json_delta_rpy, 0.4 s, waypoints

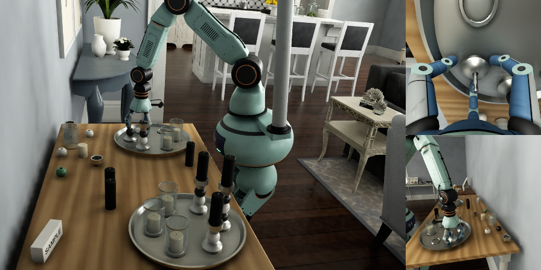R 377 -182 21, 0 0 -100, 48 88 0, 67, tips 0 -41 146, 36 21 146, -35 21 146. Base. Camera 488 1328 650, -24 -89 -39, -97 22 9

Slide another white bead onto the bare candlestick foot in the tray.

{"arm": {"position": {"x": 3.2, "y": 0.7, "z": 48.2}, "grip": 0.46, "thumb": {"thumb_x": 0.0, "thumb_y": 1.7, "thumb_z": 0.0}, "index": {"index_x": -2.6, "index_y": -1.7, "index_z": 0.0}, "middle": {"middle_x": 1.7, "middle_y": -1.3, "middle_z": 0.0}}, "base": {"forward": -0.6, "left": 0.3, "turn_left": 0.0}}
